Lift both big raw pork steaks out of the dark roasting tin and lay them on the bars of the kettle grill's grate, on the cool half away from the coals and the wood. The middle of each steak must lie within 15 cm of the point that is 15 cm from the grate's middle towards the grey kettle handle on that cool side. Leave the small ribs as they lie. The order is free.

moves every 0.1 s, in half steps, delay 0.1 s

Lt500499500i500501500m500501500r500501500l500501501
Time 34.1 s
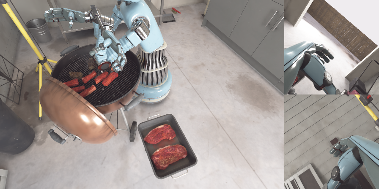C553 R382610462481513403407465513108t516523626i525655627m507655627r489656622l472656603e417686536 L461605374441521422420496559108t516477626i525345627m507345627r489344622l472344603e436667442

R500500500504492500500 L499482484494496499500t500498500
R499504498512480497500 L494458457489492497500t500495501i500504501m500502500r500503500l500502501
R499506498517470494500 L492442434485490495500t500497501i500503501l500501501
R501506497519468493500 L491434425482488495500t500492502i500507502m500504501r500503500l500501501
R501506497520468494500 L493432422481486496500t500498500i500501500m500501500r500502500
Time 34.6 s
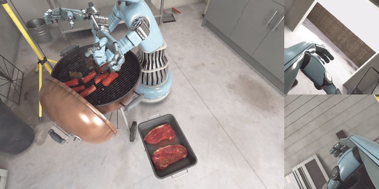C553 R382612461498523403405468495108t516523626i525655627m507655627r489656622l472656603e413683540 L460595364447516417416503554108t516473627i525349628m506347627r489347622l472346604e437664436

R499506498520466494500 L494432419479486497500t500489500i500509501m500507500r500503500l500502501
R500506500520466494500e462464545 L496434418479488497500t500500499i500498499m500500499l500502501
R500506500518468496500 L497438417481490496500t500498499i500499499m500501500r500504500
R500506500519468493500 L500440413481490496500t500503500i500498499m500501500l500502500
R500508500519468493500 L503444411481490496500t500497500i500504500m500503500r500503500l500502500
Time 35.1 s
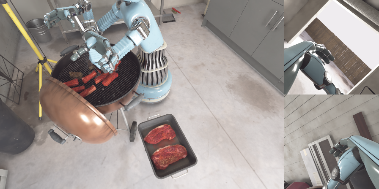C553 R384615461529539413411477460108t516523626i525655627m507655627r489656622l472656603e403675551 L459577340457503410411515543099t516466627i525352628m506351627r489352622l472349606e443656421

R501508502520468494500 L508452408482492495500t500502501i500503499m500504500l500502500
R503510501520468494500 L512458403482496495500t500501501i500503499m500504500r500502500l500502500
R504508502518468496500 L518468401484498493500t500498501i500501500m500501500r500502500l500502500
R505510504517468494500 L526482399487500494500t500492502i500505502m500503501r500504500l500503500
R504512507519468493500 L531494398489504493500t500496498i500503500m500503500r500503500
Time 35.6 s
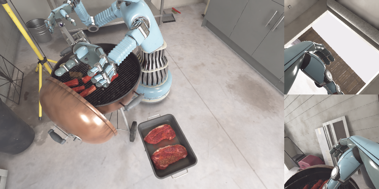C553 R386618462556551434427491432108t516523626i525655627m507655627r489656622l472656603e397665556 L462566314462492408410526534094t516467629i525356628m506355627r489355622l473353607e453646408

R505512508520468494500 L536504399490506492500t500496501i500504500r500503500l500503499
R508512514520468494500 L542516401493508493500t500493500i500507500m500504500r500502500
R512514519518470496500 L547528405496512493500t500500498i500502499r500503500l500502500
R513514525516474495500 L549540413497514492500i500501499m500504500r500503500l500502500
R515514531514478496500 L549550420499516491500t500502498i500500499r500503500l500503500
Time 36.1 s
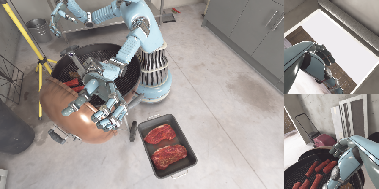C553 R389622467574556464451509413108t516523626i525655627m507655627r489656622l472656603e393656555 L472570287455488412415535539082t516461628i525363628m506361628r489360622l473357606e469639398

R510510524509484499500 L547564428501518487500t500501500i500504500m500502500r500503500l500504500
R505504511 L545574436501518483500t500493501i500510501m500505500r500505500l500505500
L539586449502520477500t500495500i500503500
R501500502502500499500 L534594464505520473500i500501500m500504500r500503500l500503500
L534596479505518471500t500496500m500502500r500502500
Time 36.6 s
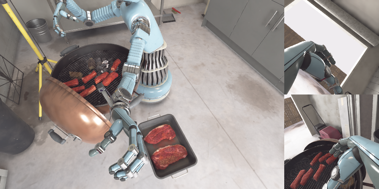C553 R391624471578557474459514410108t516523626i525655627m507655627r489656622l472656603e392655556 L483590270438498421430547554072t516457628i525369628m506367627r489366622l473364606e487642393

L533596493507518470500i500504500r500503500l500502500
L533596503509518469500t500492501i500508500m500503500
L533596508510516468500t500496500i500502500m500502500r500503500l499502500
L534594512510514468500t500491500i500504500m500504500
L533594515509514466500t500501500i500498500m500501500l500501500
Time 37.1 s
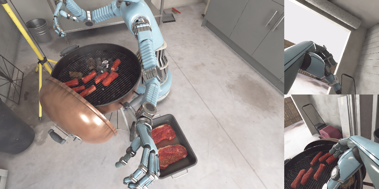C553 R391624471578557474459515410108t516523626i525655627m507655627r489656622l472656603e392654556 L491618270430523433456559567061t516450628i525374627m506370627r489370622l472367606e517651395

L536592520509514466500t500501500m500501500r500501500l500501500
L540586527512512466500t500502500i500498500m500501500r500502500l500502500
L547578534512512466500e577498532
L554572537512512466500i500501500
L560570540515512467500t500499500l500501500
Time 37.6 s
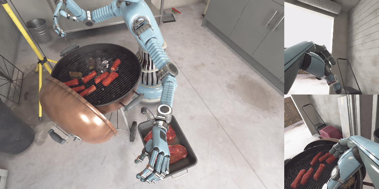C553 R391624471578557474459515410108t516523626i525655627m507655627r489656622l472656603e392654556 L502643278434551445484562577060t516449628i525373627m506373627r489373622l472370606e538652403

L566560546513510468500t500495500i500504500m500502500r500501500l500501500
L569556549512510466500t500499500i500502500m500501500l500501500
L571554550514510465500t500494500i500505500m500503500r500501500l500501500
L571550550513510468500t500501500i500499500m500501500
L572546551513510468500t500501500m500501500r500501500l500501500
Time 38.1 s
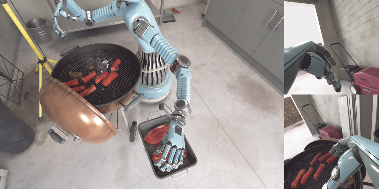C553 R391624471578557474459515410108t516523626i525655627m507655627r489656622l472656603e392654556 L521660291450576458509553585052t516445628i525378627m506375627r489374622l472371606e557648414

L573544553513510468500i500498500e545474538
L574542555513510468500l500501500e541470538
L574542555511510469500i500501500e536472534
L574542555512508471500t500497500i500503500m500502500r500501500l500501500e532476536
L577538555514508470500t500499500i500501500m500501500e527480532
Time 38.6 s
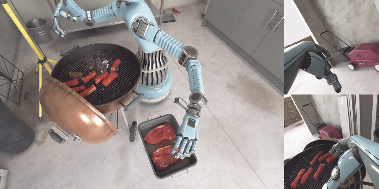C553 R391624471578557474459515410108t516523626i525655627m507655627r489656622l472656603e392655556 L542673306472592472530537588054t516446628i525376627m506375627r489374622l472372606e568641424

L577538555514508470500t500495500i500504500m500502500e524480535
L574536555512508471500t500500499i500499500m501500500e522480531
L572536554512508471500
L566532548510508475500t500502500
L553526540508506479500
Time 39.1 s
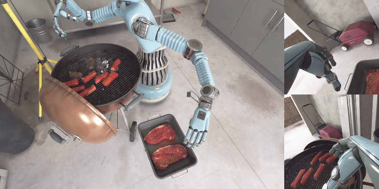C553 R391624471578557474459515410108t516523626i525655627m507655627r489656622l472656603e392654556 L564684322497599484544516588050t516444628i525377627m507377627r489375622l472373606e575636433

L535518525508504486500m499500500
L514506510
L504502502502500499500
L500498500
hold
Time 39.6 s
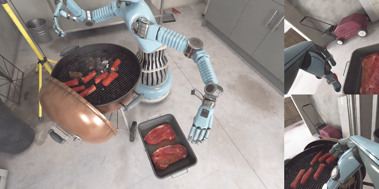C553 R391624471578557474459515410108t516523626i525655627m507655627r489656622l472656603e392654556 L570687327504599488547509588052t516445628i525377627m506377627r489375622l472373606e577635436

hold
hold
L481528496498492504500
L461558491498484508500
L448574488497478511500e497512495
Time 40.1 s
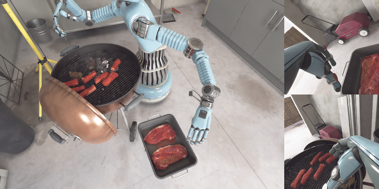C553 R391624471578557474459515410108t516523626i525655627m507655627r489656622l472656603e392654556 L567691326503599487543510590052t516445628i525377627m506377627r489375622l472373606e577636436

L443578488496474512500
L439582486496472512500
L437582485496470512500
L441576489496468512500e447450415
L454570494497468511500e437468419
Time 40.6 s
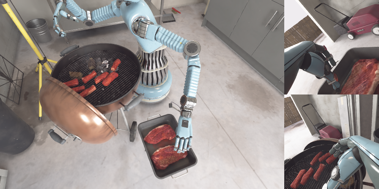C553 R391624471578557474459515410108t516523626i525655627m507655627r489656622l472656603e393654556 L551713322495599484517517597052t516445628i525377627m506377627r489375622l472373606e572634429

L464564492498470508500
L470556493499474506500
L478548495500482504500
L483544496499488503500
L489544497499492503500
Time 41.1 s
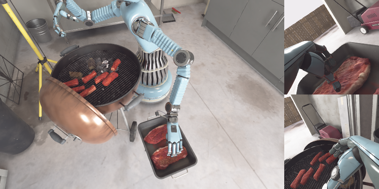C553 R391624471578557474459515410108t516523626i525655627m507655627r489656622l472656603e392654556 L542729320491598480494519598052t516445628i525377627m506377627r489375622l472373606e559635413

L494544499500494500500
L497544499
L498540501
L498524501
L499510503
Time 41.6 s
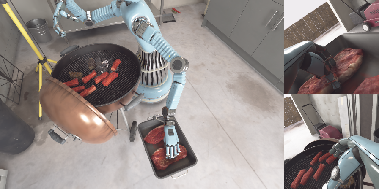C553 R391624472578557474459515410108t516523626i525655627m507655627r489656622l472656603e392654556 L541740319492597479490520597052t516446628i525377627m506376627r489375622l472373606e556647413

hold
Lm501500501
Lt500496499i500505500m500505500r500505500l500505500
hold
Lt500495500i500505501m500505501r500505500l500505500
Lt499500500i500505500m500505501r500505500l500505500
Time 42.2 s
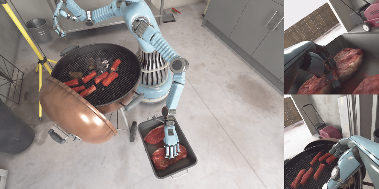C553 R391624472578557474459515410108t516523626i525655627m507655627r489656622l472656603e392654556 L541740319492597479490521597047t516442627i525378627m506379626r489380622l472377606e556648413

L501510502501500502500t500501500i500505500m500500501r500505500l500505500
Lt500499500i500501500r500503500l500502500
L500510504500500500500t500490500i499505500m500503500
Lt501482498i499511499m500507499
L499510503500502500500t501476496i499516498m500509499
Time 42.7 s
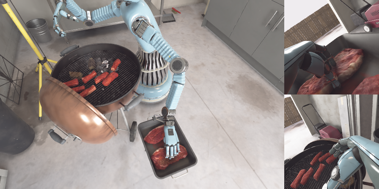C553 R391624472578557474459515410108t516523626i525655627m507655627r489656622l472656603e392654556 L541740319492597477489522597044t516440628i525380627m506379627r489384622l472382606e556649414

L499510503498502501500t501479496i499516498m500510499r500502500l500502500
L499510503498500501500t501478495i499517498m500514499r500508500l500508500
L499510503497500499500m500514499r500508500l500508500
L499510503497500499500t502482495i499512498m499512499r500508500l500506500
L499512503496500500500t502483495i499512498m499510499r500504499l500504500
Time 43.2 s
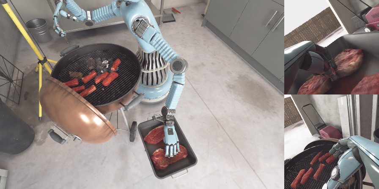C553 R391624472578557474459515410108t516523626i525655627m507655627r489656622l472656603e392654556 L541740319493596473490526596018t516425625i525392626m507388626r489391622l472389606e556651415

L499512503496500500500i498512498r500503499
L499512503496500500500i498512498r500503500
L499512503496500500500m500509499l500501500
L501512502496500500500t501485495i499516497m500513498r500503500l500504500
L501512502493500500500t502484490r500503500
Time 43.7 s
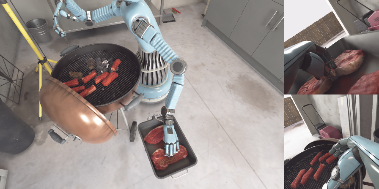C553 R391624472578557474459515410108t516523626i525655627m507655627r489656622l472656603e392654556 L541740320493594467490532594014t516422626i524393626m506390627r489394622l472393606e557654417

L499512503493500500500r500503500l500503500
L499512503493500500500
Lt502485492i498515497r500503500l500502500
Ll500501500
hold
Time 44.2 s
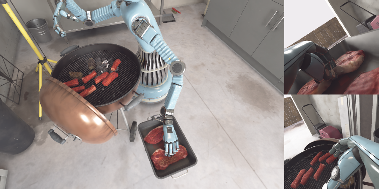C553 R391624472578557474459515410108t516523626i525655627m507655627r489656622l472656603e392654556 L541740320494592461490539592009t517420623i524395627m506394626r489395622l472397606e557658419

Lr500503499
L501508502
L502498499
L503486498
L504476495r500503500
L504466495500502500500i499515496m500508498r500503500
L505454497498506501500l500501500
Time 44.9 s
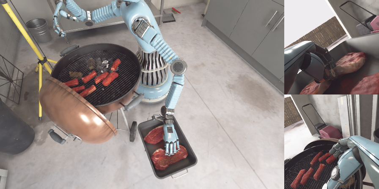C553 R391624471578557474459515410108t516523626i525655627m507655627r489656622l472656603e392654556 L541738319494592462490538592008t517420623i524395628m506396627r489397622l472397606e558655418

L509440499498508501500r500503500
L510426501498510501500t502485494r500503500
L511416503498512501500i498515496
L510410508497514499500m499508498r500503499l500501500
L512408516497514499500i498516495
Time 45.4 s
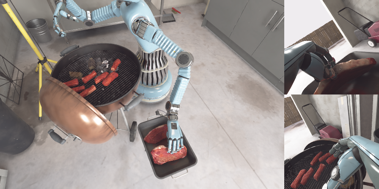C553 R391624471578557474459515410108t516523626i525655627m507655627r489656622l472656603e392654556 L543721319490592462497538592005t517418623i525395628m507396627r489400622l472398606e564640419

L511402526496516500500t501487494r500503500
L512398535497516502500e542432556
L513396539497516502500r500502500e554456582
L513398539494516501500r500503500e557486599
L512408535494516501500e551512596
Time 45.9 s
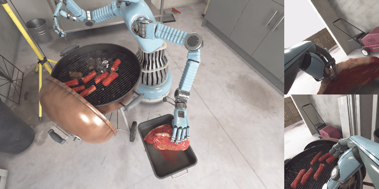C553 R391624471578557474459515410108t516523626i525655627m507655627r489656622l472656603e392654556 L546695326485591462510540591004t516417623i524396629m506397628r489403622l472399606e574620431

L511426529497512502500t502486494m500508497e540530586
L509456518498506501500r500501500e522532554
Ll500501500e509522522
Le503514505
Le501506502
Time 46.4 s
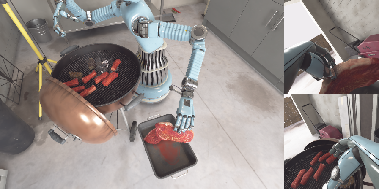C553 R391624471578557474459515410108t516523626i525655627m507655627r489656622l472656603e392654556 L547680332482591461518541589004t516417624i524396629m506397628r489404622l472399606e582623448

Le500504500
L501498502498500501500e500502500
L501496502e500502500
hold
hold
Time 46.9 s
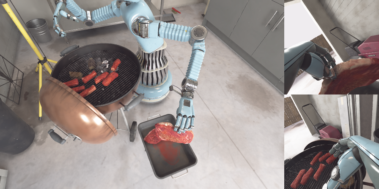C553 R391624471578557474459515410108t516523626i525655627m507655627r489656622l472656603e392654556 L548680332482590461518542589004t516417624i524396629m506397628r489404622l472400606e582623448

hold
hold
hold
hold
hold
